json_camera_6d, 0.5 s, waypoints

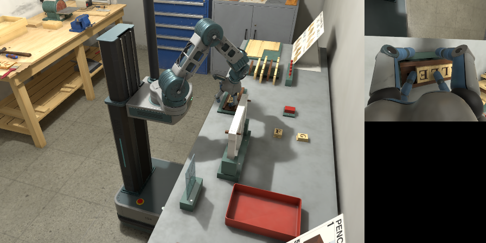R 241 -131 1683, -13 50 86, 88 -34 33, 73, tips 0 -46 158, 45 0 157, 0 46 157, -46 0 158. Base. Camera 1758, -3 -80 -60
{"arm": {"position": [0.241, -0.131, 1.683], "rotation": [-0.455, -0.799, 0.393, 0.881, -0.341, 0.328], "gripper": 0.073, "thumb": [0.000, -0.046, 0.158], "index": [0.045, 0.000, 0.157], "middle": [0.000, 0.046, 0.157], "ring": [-0.046, 0.000, 0.158]}, "base": [0.000, 0.000, 0.000]}

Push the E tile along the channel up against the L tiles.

{"arm": {"position": [0.319, -0.152, 1.652], "rotation": [-0.459, -0.777, 0.431, 0.885, -0.358, 0.298], "gripper": 0.092, "thumb": [0.000, -0.056, 0.158], "index": [0.056, 0.000, 0.157], "middle": [0.000, 0.056, 0.157], "ring": [-0.057, 0.000, 0.158]}, "base": [0.000, 0.000, 0.000]}
